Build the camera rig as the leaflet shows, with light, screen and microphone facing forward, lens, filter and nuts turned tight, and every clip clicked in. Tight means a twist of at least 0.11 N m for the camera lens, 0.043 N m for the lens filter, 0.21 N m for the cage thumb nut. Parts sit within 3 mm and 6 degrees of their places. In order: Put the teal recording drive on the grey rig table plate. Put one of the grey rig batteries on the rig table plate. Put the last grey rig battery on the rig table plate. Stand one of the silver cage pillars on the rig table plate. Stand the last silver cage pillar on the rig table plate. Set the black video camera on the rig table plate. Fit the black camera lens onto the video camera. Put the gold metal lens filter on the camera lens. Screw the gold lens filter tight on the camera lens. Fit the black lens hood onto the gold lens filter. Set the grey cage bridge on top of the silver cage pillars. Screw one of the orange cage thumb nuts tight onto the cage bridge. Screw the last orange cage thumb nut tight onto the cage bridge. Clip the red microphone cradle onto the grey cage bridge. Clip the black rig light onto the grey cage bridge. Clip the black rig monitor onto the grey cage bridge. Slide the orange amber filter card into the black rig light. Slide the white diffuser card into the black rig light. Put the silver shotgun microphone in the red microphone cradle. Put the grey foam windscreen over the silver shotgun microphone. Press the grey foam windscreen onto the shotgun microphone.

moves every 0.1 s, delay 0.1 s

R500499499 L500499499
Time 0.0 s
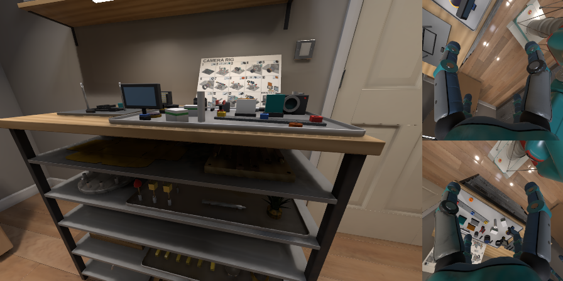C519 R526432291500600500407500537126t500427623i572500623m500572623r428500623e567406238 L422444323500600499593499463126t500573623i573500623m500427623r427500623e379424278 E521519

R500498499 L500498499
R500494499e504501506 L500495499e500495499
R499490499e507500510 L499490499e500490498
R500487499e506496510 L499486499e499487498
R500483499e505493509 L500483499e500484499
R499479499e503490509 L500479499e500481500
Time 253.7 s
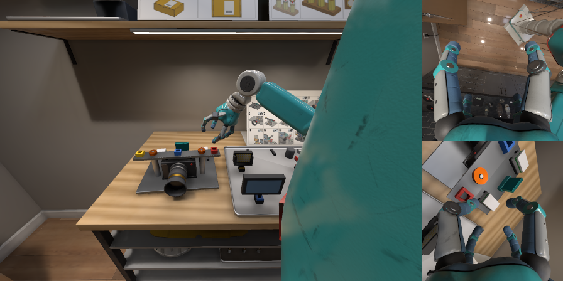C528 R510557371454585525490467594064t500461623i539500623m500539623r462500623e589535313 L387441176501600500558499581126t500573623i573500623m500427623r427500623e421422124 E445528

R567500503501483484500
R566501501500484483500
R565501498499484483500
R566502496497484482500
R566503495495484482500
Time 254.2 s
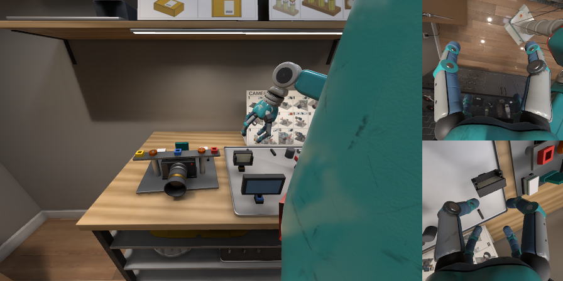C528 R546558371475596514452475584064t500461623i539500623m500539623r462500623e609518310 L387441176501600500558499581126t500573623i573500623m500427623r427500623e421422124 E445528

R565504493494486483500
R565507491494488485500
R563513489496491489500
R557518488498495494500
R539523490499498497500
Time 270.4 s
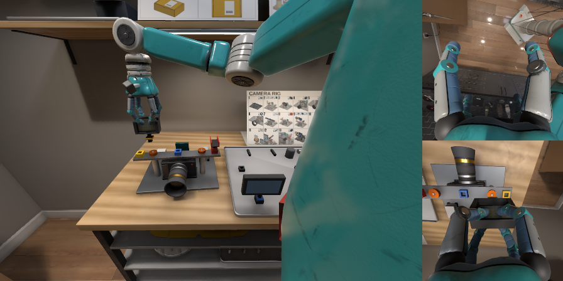C528 R444541356498600498423500564024t500482621i519500622m500520622r480500622e516499346 L387441176501600500558499581126t500573623i573500623m500427623r427500623e421422123 E445528

R478518496502502499500
R491511499
hold
hold
R501498499
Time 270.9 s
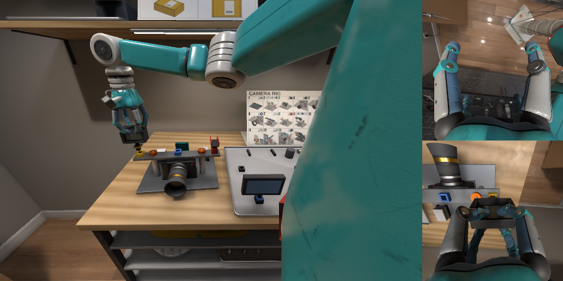C528 R437546355499600500424499565024t500482621i519500622m500520622r480500622e509500343 L387441176501600500558499581126t500573623i573500623m500427623r427500623e421422123 E445528

R501499499501500500500
R501501500501501501500
R501503500501501501500
R501504500
R501504499501500500500
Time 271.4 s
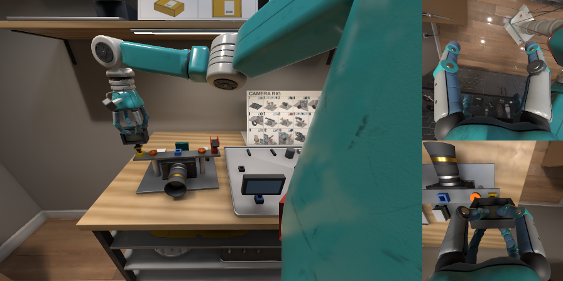C528 R437548355498600501425498566024t500482621i519500622m500520622r480500622e510501342 L387441176501600500558499581126t500573623i573500623m500427623r427500623e421422123 E445528

R501504500
R501504499t500526483m500461468
R501504499
R501504499
hold
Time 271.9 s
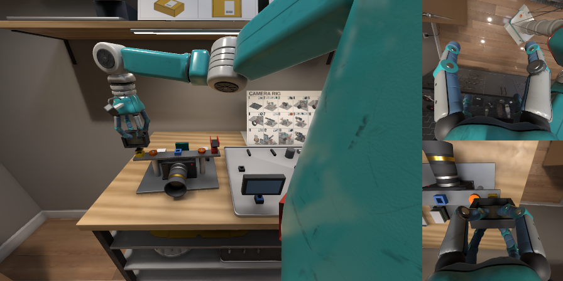C528 R438551355498600502425498566024t500482621i519500622m500520622r480500622e510502342 L387441176501600500558499581126t500573623i573500623m500427623r427500623e421422123 E445528

hold
hold
R501499500
R501502500
R501504499
R501505499
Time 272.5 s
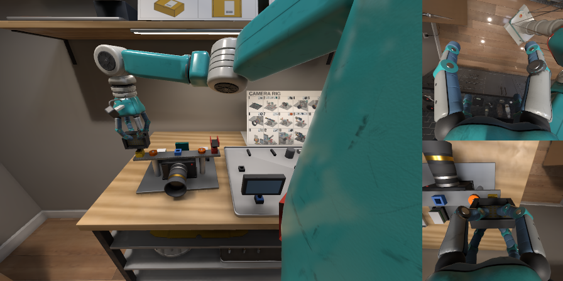C528 R437552355498600502425497566024t500482621i519500622m500520622r480500622e510502342 L387441176501600500558499581126t500573623i573500623m500427623r427500623e421422123 E445528

R501508499
R501510499
R501512499
R501515499t500526481
R501517500
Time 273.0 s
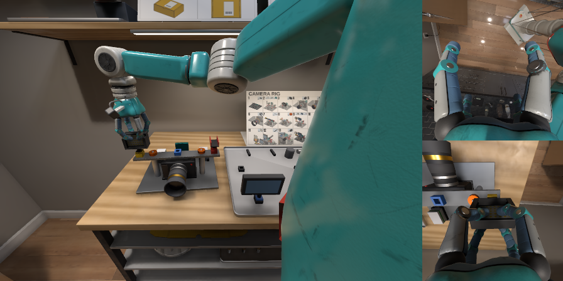C528 R437552356497600502425497566024t500482621i519500622m500520622r480500622e510503342 L387441176501600500558499581126t500573623i573500623m500427623r427500623e421422124 E445528

R500500501
R500499500
hold
hold
R500500500
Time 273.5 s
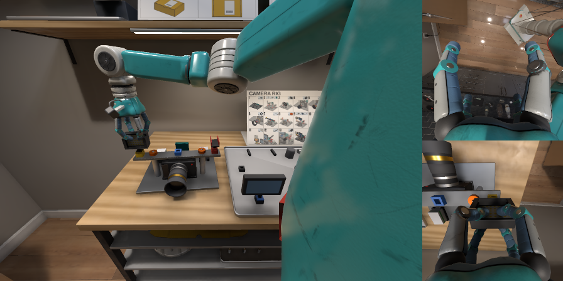C528 R437552355498600502425497566024t500482621i519500622m500520622r480500622e510503342 L387441176501600500558499581126t500573623i573500623m500427623r427500623e421422123 E445528

hold
R501499500
R501498500
hold
R501497500
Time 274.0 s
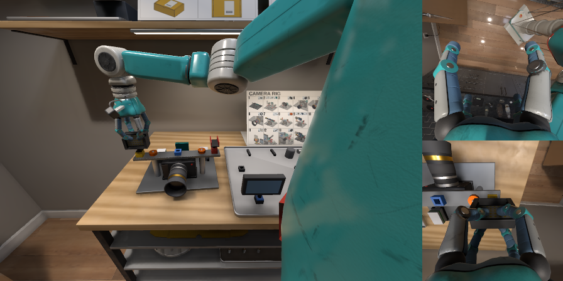C528 R438552355498600502425497566024t500482621i519500622m500520622r480500622e510503342 L387441176501600500558499581126t500573623i573500623m500427623r427500623e421422123 E445528

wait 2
Rt500517491i474500484m500473484r527500484
Rt500503499i495500498m500495498r505500498
Rt500499500i501500500m500501500r499500500
Rt500498500i503500500m500503500r497500500
Rt500497500i503500500m500503500r497500500
Ri503500500m500503500r497500500
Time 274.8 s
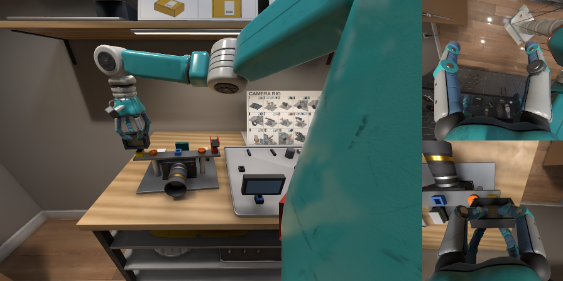C528 R438552355498600502425498566030t500479622i522500622m500523623r477500623e510502342 L387441176501600500558499581126t500573623i573500623m500427623r427500623e421422123 E445528

R501499499t500498500i503500500m500503500r497500500
Rt500498499m500502500r498500500
Rt500499499
Rt500501500i502500500
R500495499t500501500
R500486499
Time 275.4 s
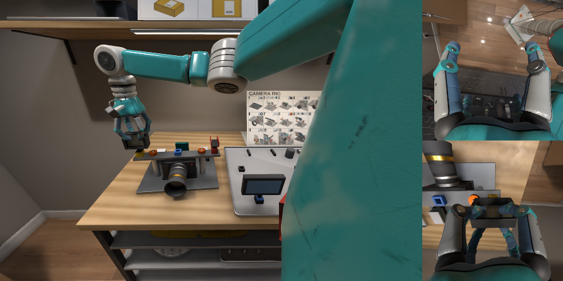C528 R438551355498600502425498566035t500477621i524500622m500526623r474500623e510502342 L387441176501600500558499581126t500573623i573500623m500427623r427500623e421422123 E445528

R504476499498499500500t500493501i509500501m500507500r493500500
R513470496493497501500t500491501
R524469491487493503500t500491501r493500500
R539474486480488505500t500495501m500504500e539499518
R550479483477484506500i502500500e553496521
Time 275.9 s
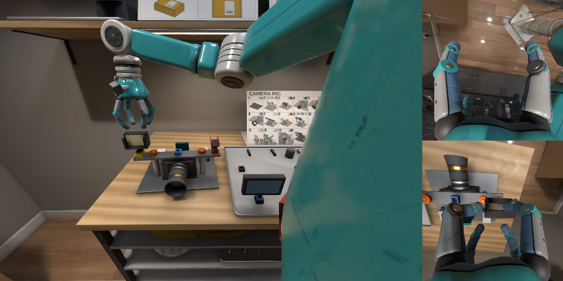C528 R447538351495598483418505557051t500468623i532500623m500532623r467500623e520500348 L387441176501600500558499581126t500573623i573500623m500427623r427500623e421422123 E445528

R558484482479483508500e561496519
R561489480482482509500t500499500e565503511
R562494480487481510500e565506504
R563499481491481511500e565503499
R563503481495480511500e566499494
